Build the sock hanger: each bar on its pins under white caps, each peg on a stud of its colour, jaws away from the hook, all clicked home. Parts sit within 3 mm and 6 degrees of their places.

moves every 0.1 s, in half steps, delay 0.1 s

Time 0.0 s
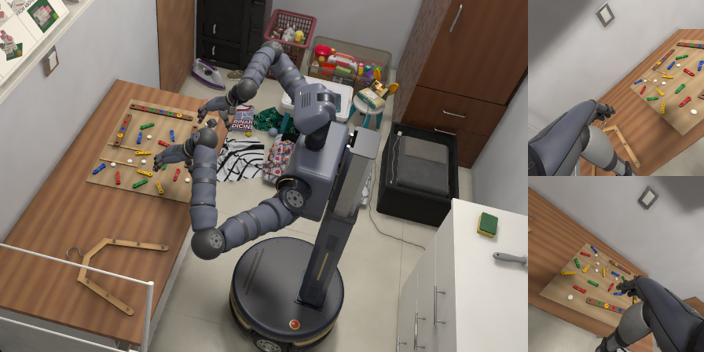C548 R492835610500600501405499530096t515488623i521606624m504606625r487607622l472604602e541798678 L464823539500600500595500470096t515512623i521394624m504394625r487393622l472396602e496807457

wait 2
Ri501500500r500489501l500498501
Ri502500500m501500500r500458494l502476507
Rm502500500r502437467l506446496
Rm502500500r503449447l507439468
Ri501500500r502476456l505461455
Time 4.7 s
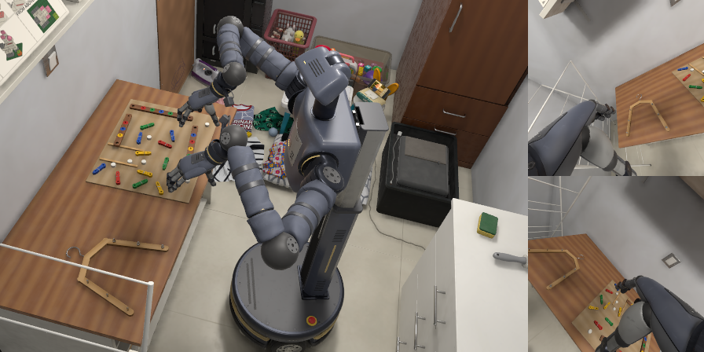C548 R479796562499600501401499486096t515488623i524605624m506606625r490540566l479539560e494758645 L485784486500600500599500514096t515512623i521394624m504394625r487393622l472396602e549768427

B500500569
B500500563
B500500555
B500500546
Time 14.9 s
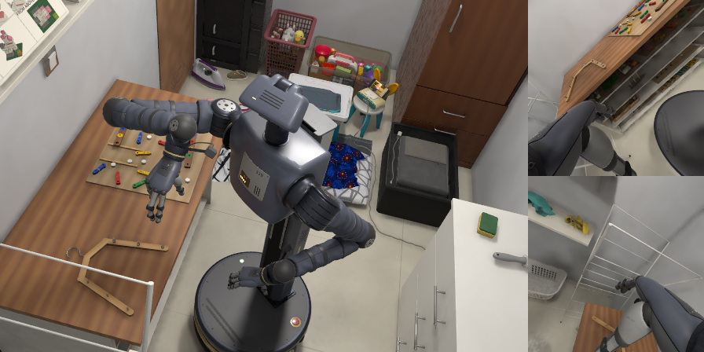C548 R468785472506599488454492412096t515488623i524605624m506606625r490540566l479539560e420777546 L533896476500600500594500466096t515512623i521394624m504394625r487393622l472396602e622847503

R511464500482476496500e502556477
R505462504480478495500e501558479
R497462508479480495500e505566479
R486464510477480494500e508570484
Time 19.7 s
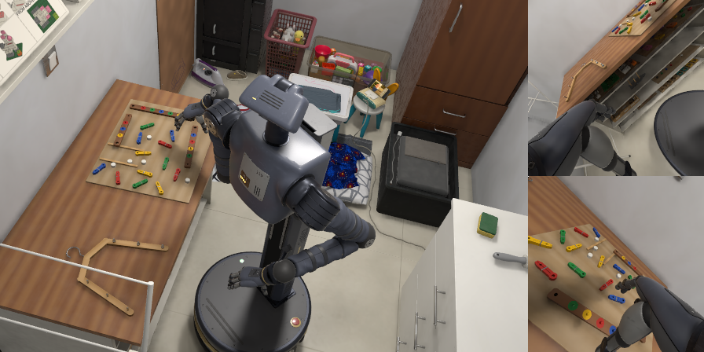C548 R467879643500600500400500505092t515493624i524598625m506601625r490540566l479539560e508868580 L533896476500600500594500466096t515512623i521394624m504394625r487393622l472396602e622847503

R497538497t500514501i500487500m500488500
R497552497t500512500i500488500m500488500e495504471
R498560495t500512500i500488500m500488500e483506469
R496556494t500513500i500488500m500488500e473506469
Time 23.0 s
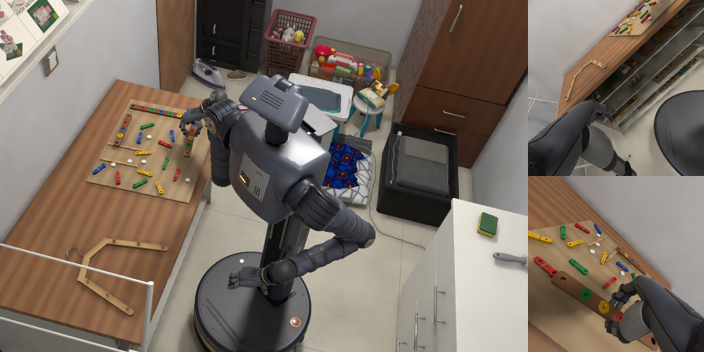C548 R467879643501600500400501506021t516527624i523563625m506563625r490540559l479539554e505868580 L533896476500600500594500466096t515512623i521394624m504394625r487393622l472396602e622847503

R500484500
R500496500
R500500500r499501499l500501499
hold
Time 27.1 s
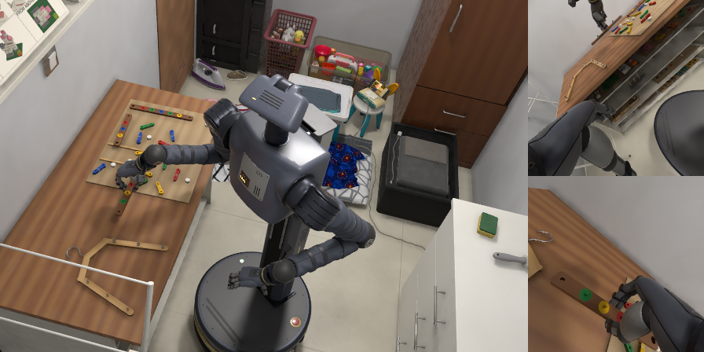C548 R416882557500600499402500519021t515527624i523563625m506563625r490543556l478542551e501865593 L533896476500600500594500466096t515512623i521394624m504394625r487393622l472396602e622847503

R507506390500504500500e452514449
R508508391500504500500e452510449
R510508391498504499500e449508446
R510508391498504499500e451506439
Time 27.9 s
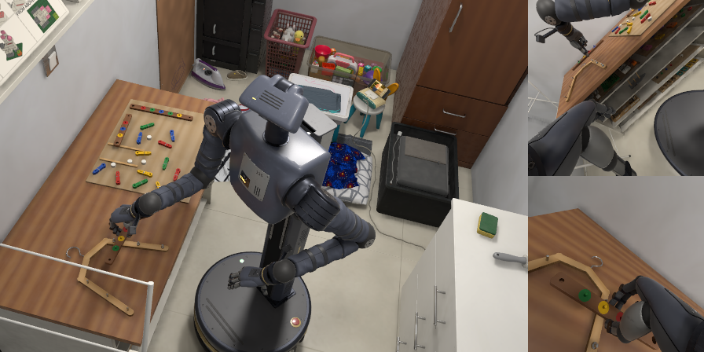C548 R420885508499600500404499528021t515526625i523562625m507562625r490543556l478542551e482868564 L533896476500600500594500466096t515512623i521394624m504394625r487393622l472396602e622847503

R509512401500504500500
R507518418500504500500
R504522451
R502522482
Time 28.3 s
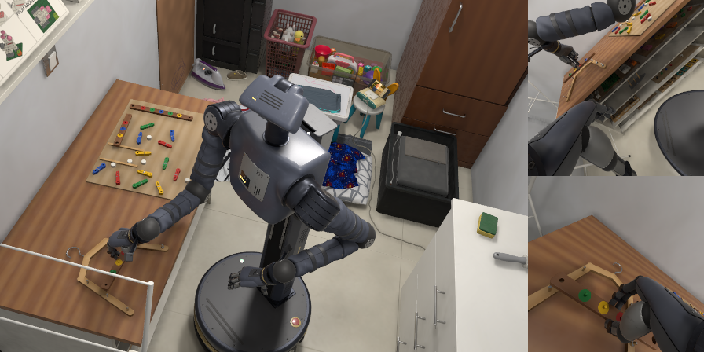C548 R422889488500600500405500531021t515526625i523562625m507562625r490543556l478542551e482866549 L533896475500600500594500466096t515512623i521394624m504394625r487393622l472396602e622847503

R501512496498500499500
hold
hold
R501496503
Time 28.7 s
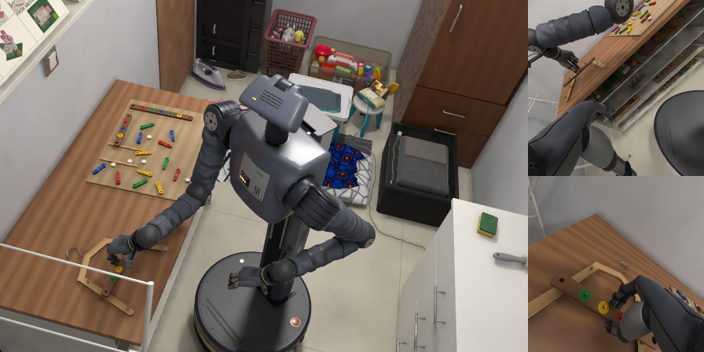C548 R422890487500600499405500531021t515526625i523562625m507562625r490543556l478542551e482866549 L533896476500600500594500466096t515512623i521394624m504394625r487393622l472396602e622847503

R502492507500502500500
hold
hold
hold
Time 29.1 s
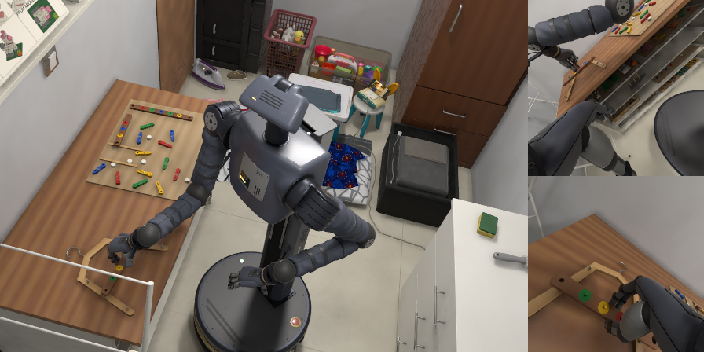C548 R423889488500600499405500532021t515526625i523562625m507562625r490543556l478542551e482866549 L533896476500600500594500466096t515512623i521394624m504394625r487393622l472396602e622847503

R503506499
R503514499
R500516500
R500512500
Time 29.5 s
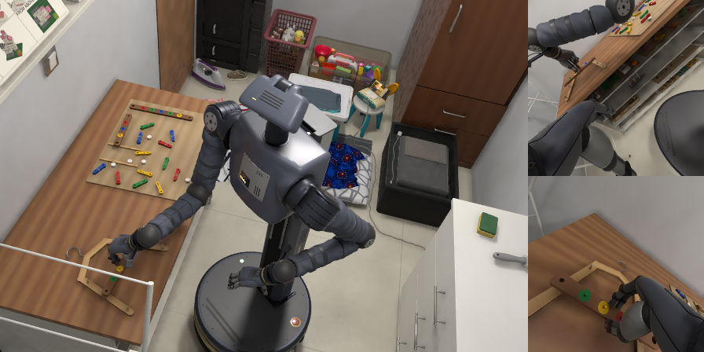C548 R423891488500600499405500532021t515526625i523562625m507562625r490543556l478542551e483866550 L533896476500600500594500466096t515512623i521394624m504394625r487393622l472396602e622847503

R500512500
R500514500t502515496m499492497
R501516503
R499516502
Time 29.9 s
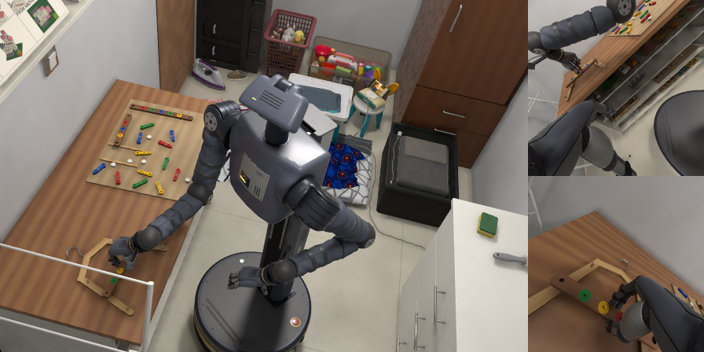C548 R423894488500600499405500531021t516526625i523562625m507562625r490543556l478542551e484866550 L533896476500600500594500466096t515512623i521394624m504394625r487393622l472396602e622847503

R500516500
R500514500
R500510500
hold
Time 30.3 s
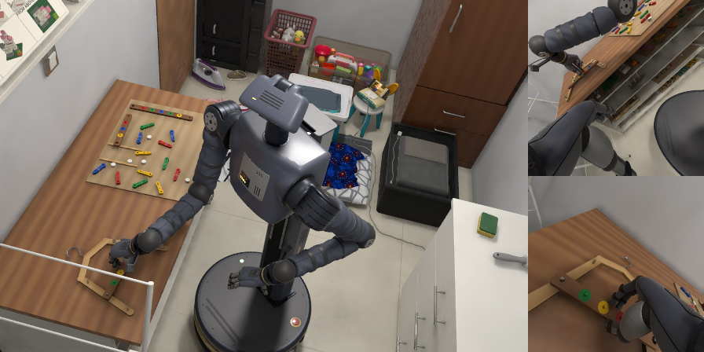C548 R423898488500600499405500531021t516526625i523562625m506562625r490543556l478542551e484867551 L533896476500600500594500466096t515512623i521394624m504394625r487393622l472396602e622847503

hold
R500500500501500498500t500508498i500497499m500496498
Rt500499500i500499500m500499500
Rt500498500i500501500m500501500
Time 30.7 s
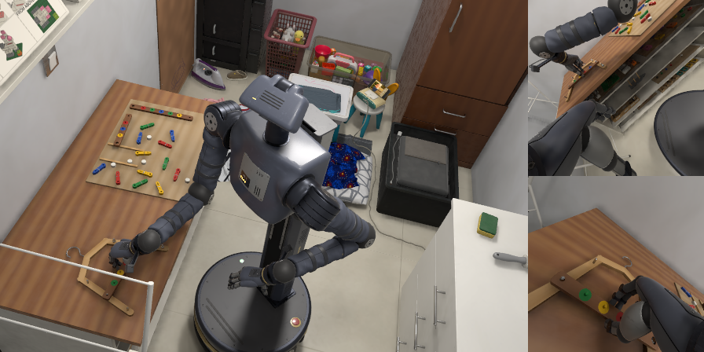C548 R423898488501600500405501531022t516526625i523563625m507563625r490543556l478542551e484867551 L533896476500600500594500466096t515512623i521394624m504394625r487393622l472396602e622847503

Rt500497500i500503500m500503500
Rt500497500i500504500m500504500
R500496500t500494500i500509500m500510500r500499502l500499501
R500486500t500494500i500511500m500511500r500497503l501497503
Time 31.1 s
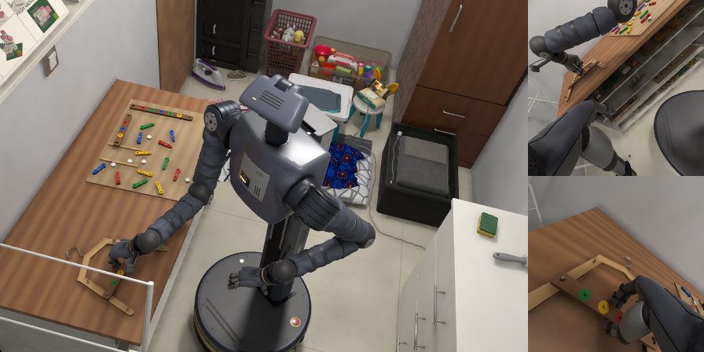C548 R423898488501600500405501531032t516521625i524568625m507568625r490542556l478542551e484867551 L533896476500600500594500466096t515512623i521394624m504394625r487393622l472396602e622847503

R499472502r500498506l500499504
R501454522500504500500r500499504l500499503e491498507
R501446545500510500500r500500503l500501504e493502521
R504462573500514500500r500500502l501499504
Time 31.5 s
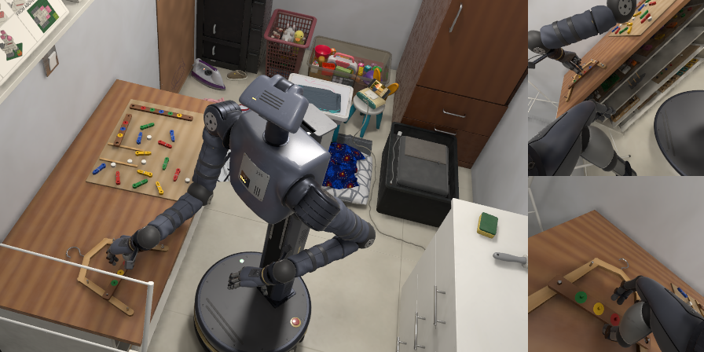C548 R423890491500600499406501533044t515517625i524576625m507576625r490540561l478540555e483866552 L533896476500600500594500466096t515512623i521394624m504394625r487393622l472396602e622847503

R504482597500518500500r500500502l501499504
R505494608502522501500r500500502
R505498608502522501500r500500502
R504500605500522500500r500500502
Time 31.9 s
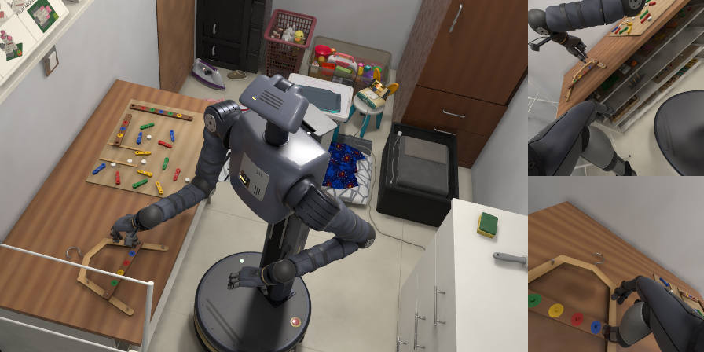C548 R424886512500600499412500547045t515517625i524576625m507576625r490540564l479539559e488869566 L533896476500600500594500466096t515512623i521394624m504394625r487393622l472396602e622847503

R504500605500522500500r500500502e524500565
R505500608503522499500e524496565
R505500608503522499500e529494563
R505500608500522500500
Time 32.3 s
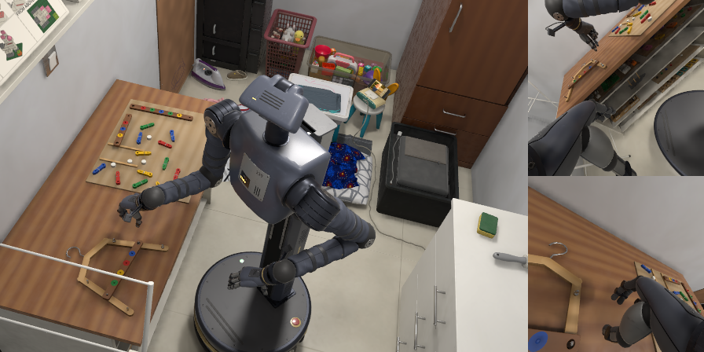C548 R424886536500600499421501561045t515517625i524576625m507576625r490540566l479539559e494868580 L533896476500600500594500466096t515512623i521394624m504394625r487393622l472396602e622847503

R506500606500522500500
R506500606502520501500
R503500607502520501500
R503500607502522501500e530484547
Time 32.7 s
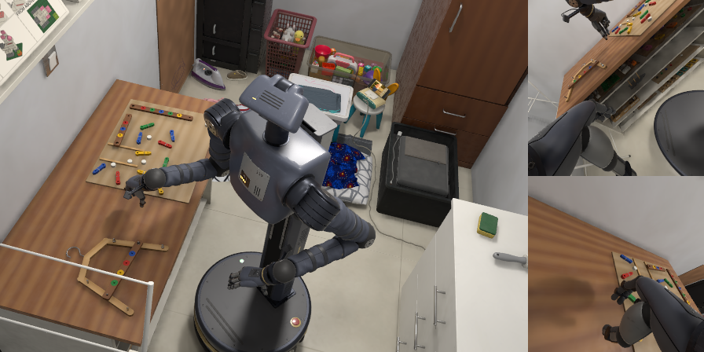C548 R425886560500600499431501573045t515517625i524576625m507576625r490540566l479539559e502865592 L533896476500600500594500466096t515512623i521394624m504394625r487393622l472396602e622847503

R506500606500522500500e529482544
R506498606500522500500e529482538
R505498608503522499500e527482531
R505500608503522499500e524482528
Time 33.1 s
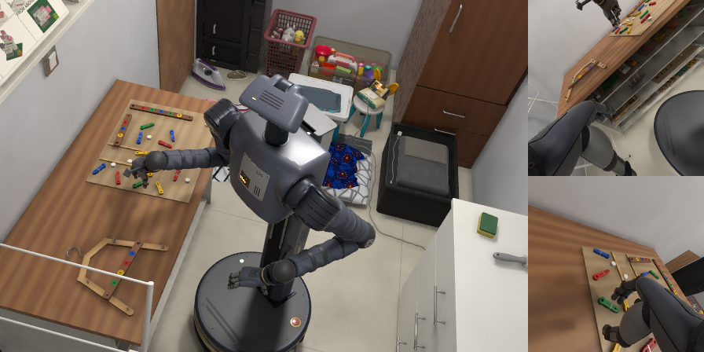C548 R426886583500600499445501583045t515517625i524576625m507576625r490540566l479539559e508861600 L533896476500600500594500466096t515512623i521394624m504394625r487393622l472396602e622847503

R504500605500522500500e522484527
R504500605500522500500e519486526
R505500608502522501500e514486522
R505498608502522501500e510486520
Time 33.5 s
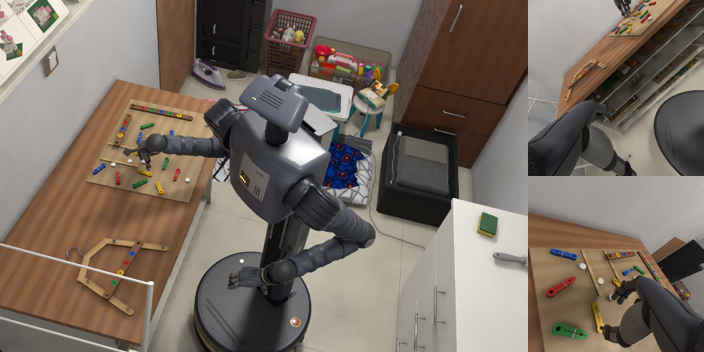C548 R426886607501600499459501591045t515517625i524576625m507576625r490540566l479539559e512858606 L533896476500600500594500466096t515512623i521394624m504394625r487393622l472396602e622847503

R506498606502522501500e503488522
R504500605502522501500e498488523
R506500606500520500500
R505498608500520500500
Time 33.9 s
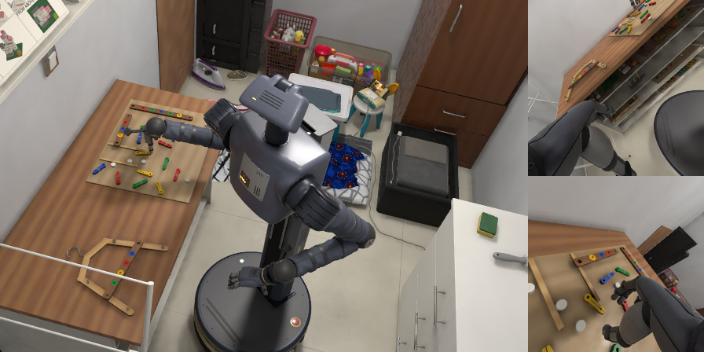C548 R427886631500600499475501597045t515517625i524576625m507576625r490540566l479539559e512855611 L533896476500600500594500466096t515512623i521394624m504394625r487393622l472396602e622847503

R505500608502522501500
R504500605502522501500
R504500605502522501500e475482529
R503498607502522501500
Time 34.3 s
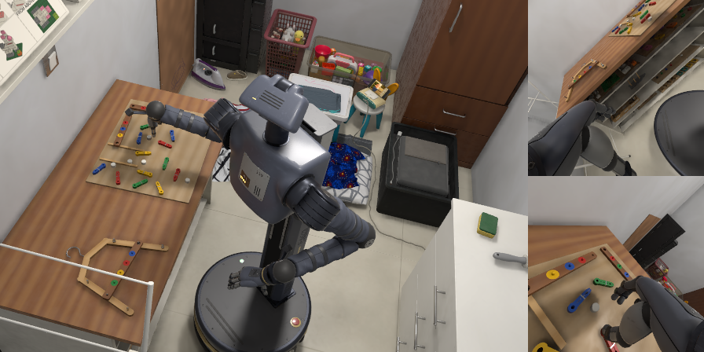C548 R428886655500600499491501600045t515517625i524576625m507576625r490540566l479539559e507852616 L533896476500600500594500466096t515512623i521394624m504394625r487393622l472396602e622847503

R506498606502522501500
R506500606502522501500
R506502604501522498500
R504514592501518498500
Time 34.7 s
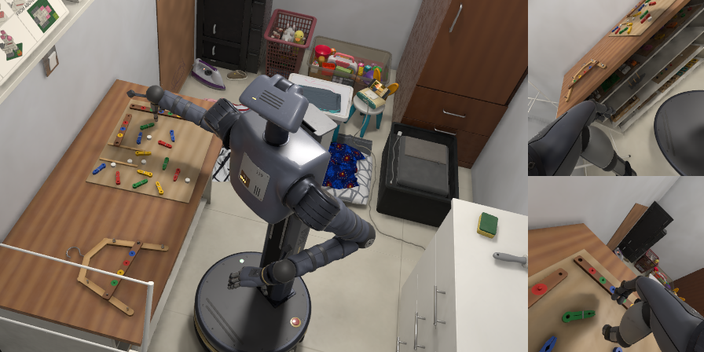C548 R428887678500600499508501600045t515517625i524576625m507576625r490540566l479539559e499847622 L533896476500600500594500466096t515512623i521394624m504394625r487393622l472396602e622847503

R503526577502514501500
R501530545502510501500
R499526515
R500516500
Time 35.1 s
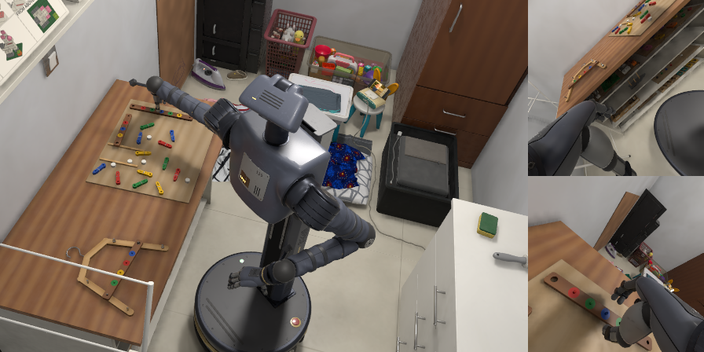C548 R429892692500600498518502598045t515517625i524576625m507576625r490540566l479539559e493845624 L533896476500600500594500466096t515512623i521394624m504394625r487393622l472396602e622847503

R501506498
hold
hold
R500508500502500501500t500505500i500495500m500495500
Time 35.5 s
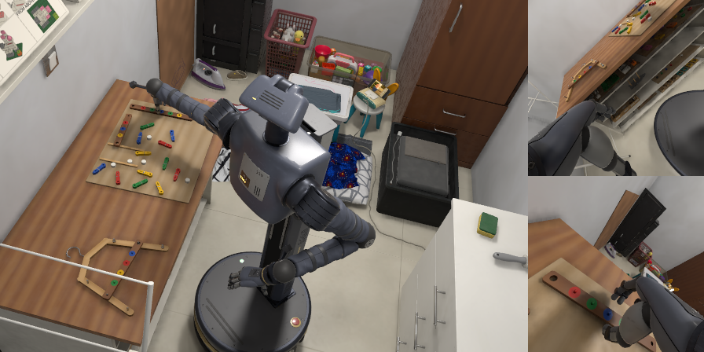C548 R429893692500600499517501598045t515517625i524576625m507576625r490540566l479539559e493845624 L533896476500600500594500466096t515512623i521394624m504394625r487393622l472396602e622847503

R502516501
R503522499t499505500i500495500m500495500
R500524500t499505500i500495500m500495500e500500500
R502522501t500505500i500495500m500495500
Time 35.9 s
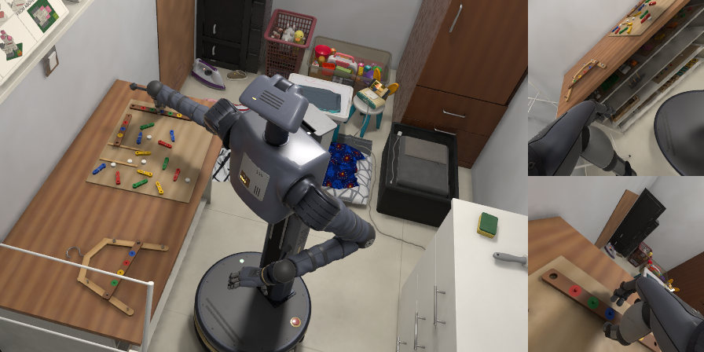C548 R429897692500600500517500598034t515522625i524571625m507571625r490540566l479539559e493846623 L533896476500600500594500466096t515512623i521394624m504394625r487393622l472396602e622847503

R502514501t500505500i500495500m500495500
Rt500505500i500495500m500495500
R500502500t500505500i500495500m500495500
Rt500503500i500495500m500495500
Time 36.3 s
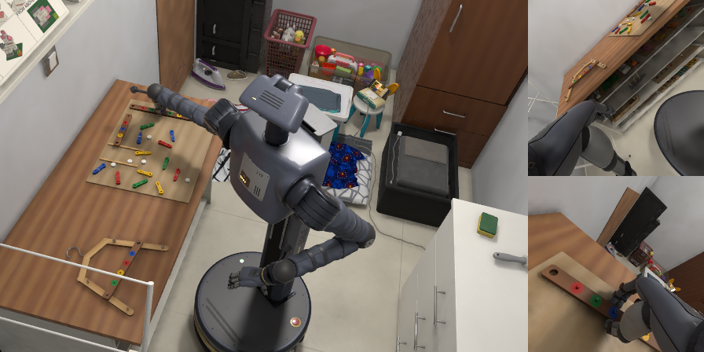C548 R429899692500600500517500599024t515526625i524565626m507565625r490540566l479539559e493846623 L533896476500600500594500466096t515512623i521394624m504394625r487393622l472396602e622847503

Rt500505498i500499499m500499499
Rt501511497i499497499m499497498r500500498l500500498
R500500500t502517495i499495498m499495497r500500497l501500497
R500490500
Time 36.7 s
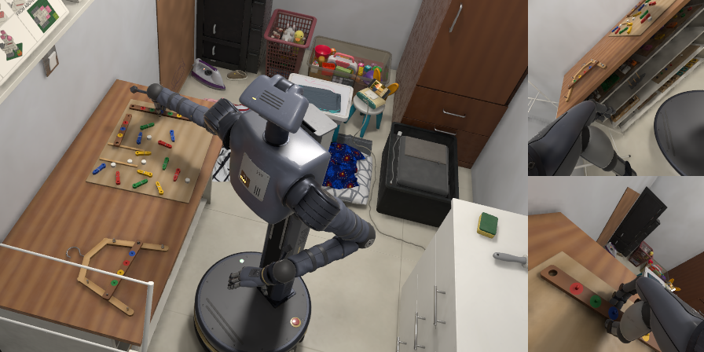C548 R429899692500600500517500598022t515528624i523564625m506564625r490540564l479539558e493846623 L533896476500600500594500466096t515512623i521394624m504394625r487393622l472396602e622847503

R501472498i499493498m500493498r500500497l501501497
R501446490500494500500r500500497
R502430475500486500500i499492498l500500498
R503444444501466498500m500493497r500500497l500500498
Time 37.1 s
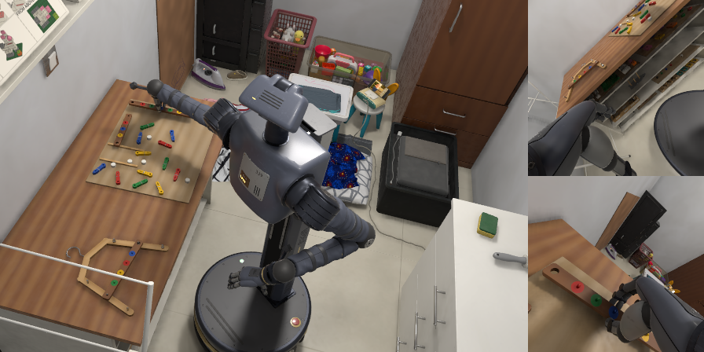C548 R429889690500600500512500599021t515528624i523565625m506564625r490540561l479540555e497845624 L533896476500600500594500466096t515512623i521394624m504394625r487393622l472396602e622847503

R504466415501446498500
R506486398500436500500r500501497l500501498e593506482
R506496392499434502500e593498482
R507502390498432499500
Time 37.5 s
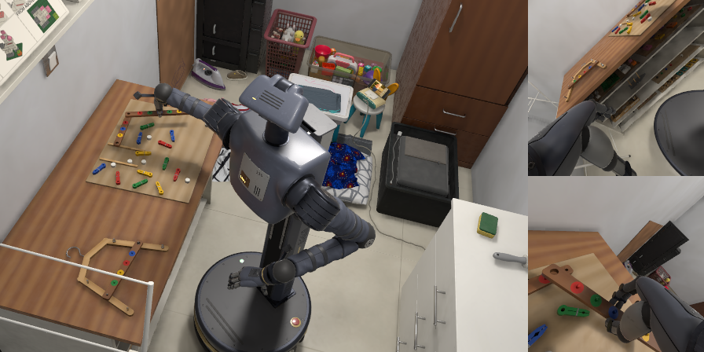C548 R431885669500600501469499595021t515528624i524564625m507564625r490541558l479540553e515846621 L533896476500600500594500466096t515512623i521394624m504394625r487393622l472396602e622847503

R506502392498432499500t501514497r500501498l500501499
R505502394499432502500
R506502392499434502500
R506502392498434499500t501515496i499493498r499502499l500501499e552462508
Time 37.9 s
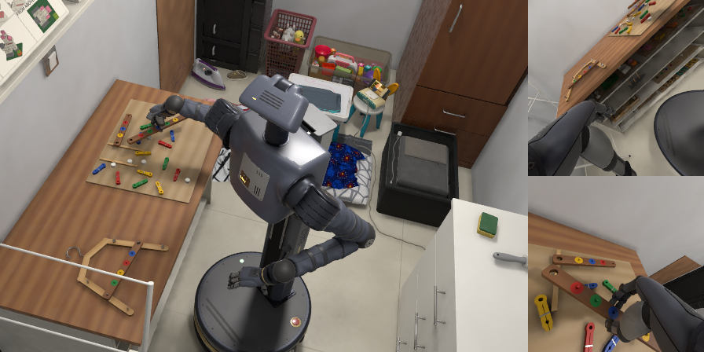C548 R432885646500600501426499568021t515528625i523564625m507564625r490541556l478541552e530843618 L533896476500600500594500466096t515512623i521394624m504394625r487393622l472396602e622847503

R506502392498432499500
R506502392498432499500
R506502392497432501500
R504500391497432501500
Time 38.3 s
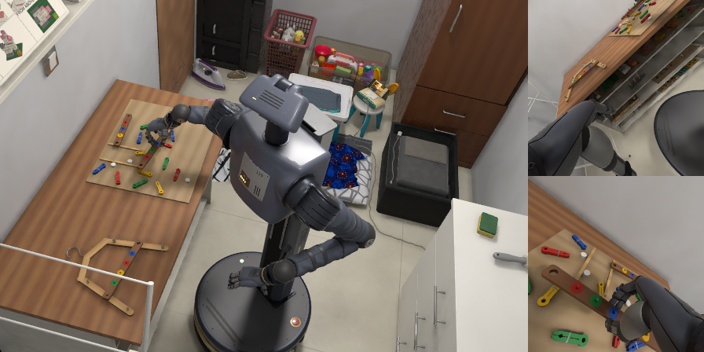C548 R434885622500600501403500523021t515528625i523564625m507564625r490543556l478542551e538833622 L533896476500600500594500466096t515512623i521394624m504394625r487393622l472396602e622847503

R506500392498434499500e497480520
R505502394498434499500e489502507
R503502393498432499500e482520496
R504502391498432499500e475536487
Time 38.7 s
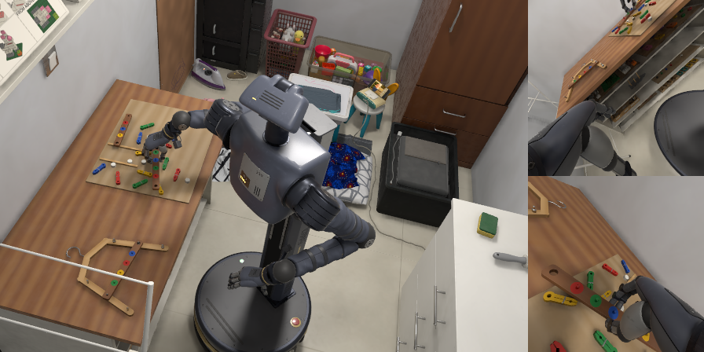C548 R436885599501600501404501473021t515528625i523564625m507564625r490543556l478542551e535833624 L533896476500600500594500466096t515512623i521394624m504394625r487393622l472396602e622847503

R506502392497434501500e469546481
R505500394499434502500e454538492
R503500393500434500500e435520516
R503500393498434499500e416508528
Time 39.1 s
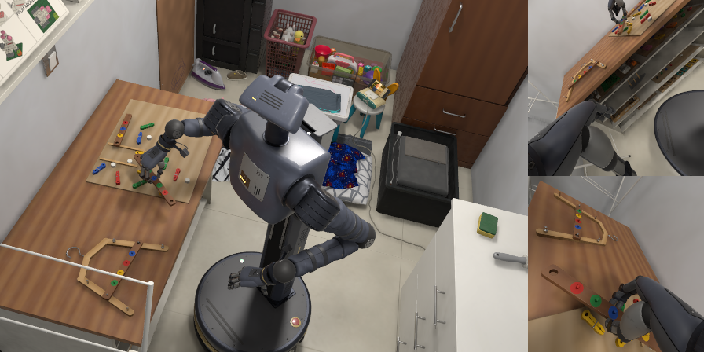C548 R437885575500600501429500429021t515528625i523564625m507564625r490543556l478542551e526840623 L533896476500600500594500466096t515512623i521394624m504394625r487393622l472396602e622847503

R505500394498434499500e403506528
R506500392498434499500e390510519
R504500391498434499500e370504514
R506500392498434499500
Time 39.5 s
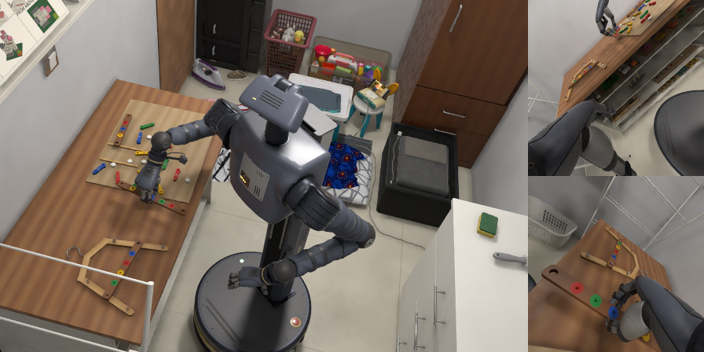C548 R439885551500600500473500404021t515528625i523564625m507564625r490543556l478542551e501842627 L533896476500600500594500466096t515512623i521394624m504394625r487393622l472396602e622847503

R505500394500434500500
R505500394500434500500
R503500393498434499500e374522431
R503500395499436497500e390530409
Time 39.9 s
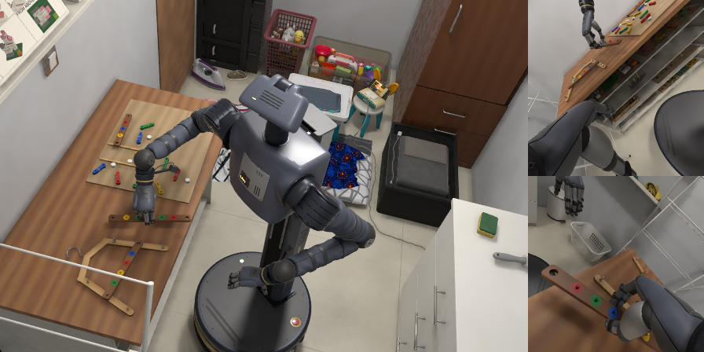C548 R441885528500600500524500403021t515528625i523564625m507564625r490543556l478542551e472845618 L533896476500600500594500466096t515512623i521394624m504394625r487393622l472396602e622847503

R503500393498436499500e403530390
R504500391498434499500e416528376
R506498392500434500500e428520365
R506498392500436500500e439510360
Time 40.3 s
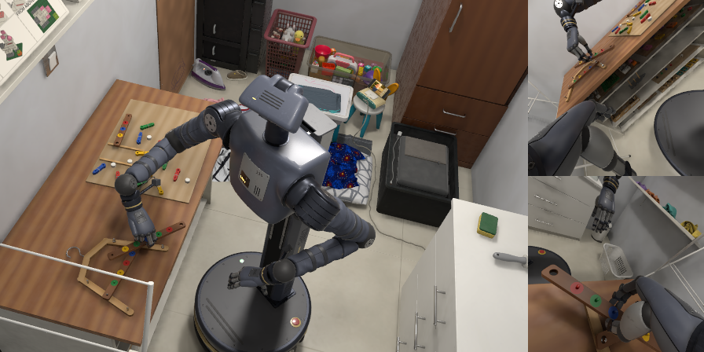C548 R442886505500600500568500426021t515528625i523564625m507564625r490543556l478542551e454851591 L533896476500600500594500466096t515512623i521394624m504394625r487393622l472396602e622847503

R505500394498436499500e450500358
R504504402498440499500
R504508417497448501500
R503516448497468501500
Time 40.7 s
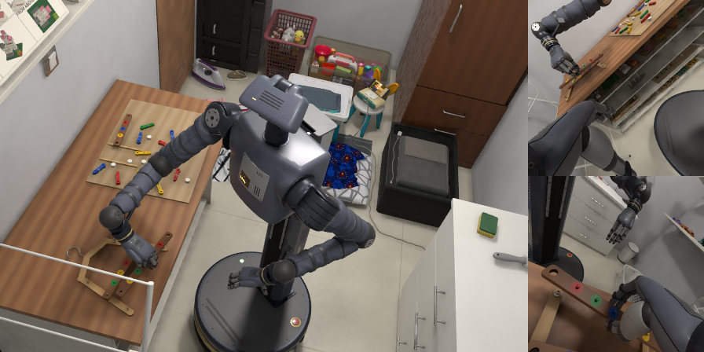C548 R443887483500600500593500464021t515528625i523564625m507564625r490543556l478542551e445849561 L533896476500600500594500466096t515512623i521394624m504394625r487393622l472396602e622847503

R503520480499488502500
R501514496
R499504502500500500500
hold
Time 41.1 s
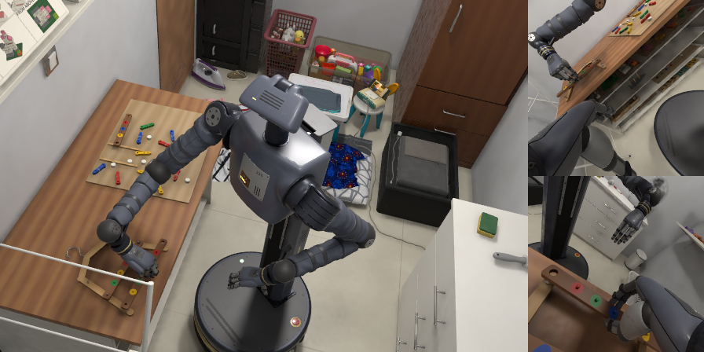C548 R444890481500600500595500469021t515528625i523564625m507564625r490543556l478542551e445849557 L533896476500600500594500466096t515512623i521394624m504394625r487393622l472396602e622847503

hold
R500508500500498500500
R499514502
R499516502
